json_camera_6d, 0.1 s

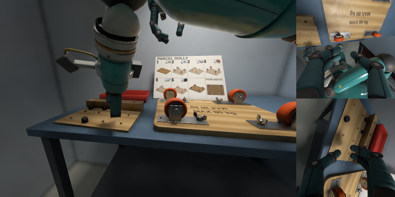R -91 16 264, -28 62 74, -24 -79 57, 23, tips 0 -21 145, 12 19 146, -12 19 146. L 70 -192 292, 24 97 -3, 94 -24 -24, 22, tips 0 21 145, 12 -19 146, -12 -19 147. Base. Camera 157, 0 -97 -25
{"right": {"position": [-0.091, 0.016, 0.264], "rotation": [-0.930, 0.017, -0.367, -0.240, -0.786, 0.570], "gripper": 0.023, "thumb": [0.000, -0.021, 0.145], "index": [0.012, 0.019, 0.146], "middle": [-0.012, 0.019, 0.146]}, "left": {"position": [0.070, -0.192, 0.292], "rotation": [0.236, -0.027, 0.971, 0.942, -0.238, -0.235], "gripper": 0.022, "thumb": [0.000, 0.021, 0.145], "index": [0.012, -0.019, 0.146], "middle": [-0.012, -0.019, 0.147]}, "base": [0.000, 0.000, 0.000]}

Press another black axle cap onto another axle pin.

{"right": {"position": [-0.123, 0.019, 0.271], "rotation": [-0.937, -0.226, -0.266, 0.024, -0.803, 0.595], "gripper": 0.022, "thumb": [0.000, -0.020, 0.145], "index": [0.012, 0.020, 0.147], "middle": [-0.012, 0.019, 0.146]}, "left": {"position": [0.070, -0.192, 0.292], "rotation": [0.236, -0.026, 0.971, 0.942, -0.238, -0.235], "gripper": 0.023, "thumb": [0.000, 0.021, 0.145], "index": [0.012, -0.018, 0.147], "middle": [-0.012, -0.019, 0.147]}, "base": [0.000, 0.000, 0.000]}
